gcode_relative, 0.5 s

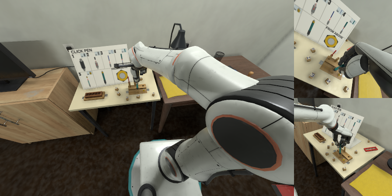R 557 186 128, -1 1 -100, 100 7 -1, 2, tips 21 54 176, 33 76 177, 9 77 178, -14 60 79, -31 59 72. Base. Camera 16 151 605, 62 -5 -78, -7 -100 0

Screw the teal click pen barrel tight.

G91 G1 X1.8 Y1.9 Z-0.4 A-0.5 B-0.5 C-41.1 S0.0
